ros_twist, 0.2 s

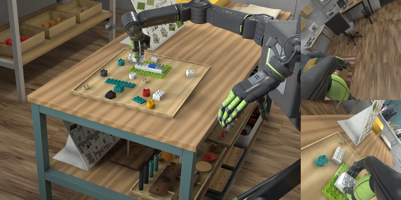R 473 -543 71, -13 5 -99, -41 -91 0, 26, tips 15 26 124, 24 66 125, 6 67 125, -10 42 56, -22 41 51. L 358 354 293, 0 0 -100, -100 0 0, 96, tips 15 12 123, 21 -106 124, 4 -106 125, -13 -107 122, -28 -104 102. Base. Camera 817 1325 912, -19 -85 -49, -98 19 4

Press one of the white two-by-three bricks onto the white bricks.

right_twist: {linear: {x: -0.038, y: 0.000, z: -0.021}, angular: {x: 0.01, y: -0.02, z: -0.45}}
right_gripper: {position: 0.011}
right_thumb: {thumb_x: 0.000, thumb_y: 0.000, thumb_z: 0.000}
right_index: {index_x: 0.000, index_y: 0.000, index_z: 0.000}
right_middle: {middle_x: 0.000, middle_y: 0.000, middle_z: 0.000}
right_ring: {ring_x: 0.000, ring_y: 0.000, ring_z: 0.000}
right_little: {little_x: 0.000, little_y: 0.000, little_z: 0.000}
left_twist: {linear: {x: 0.000, y: 0.000, z: 0.000}, angular: {x: 0.00, y: 0.00, z: 0.00}}
left_gripper: {position: 0.096}
left_thumb: {thumb_x: 0.000, thumb_y: 0.000, thumb_z: 0.000}
left_index: {index_x: 0.000, index_y: 0.000, index_z: 0.000}
left_middle: {middle_x: 0.000, middle_y: 0.000, middle_z: 0.000}
left_ring: {ring_x: 0.000, ring_y: 0.000, ring_z: 0.000}
left_little: {little_x: 0.000, little_y: 0.000, little_z: 0.000}
cmd_vel: {linear: {x: 0.000, y: 0.000}, angular: {z: 0.00}}
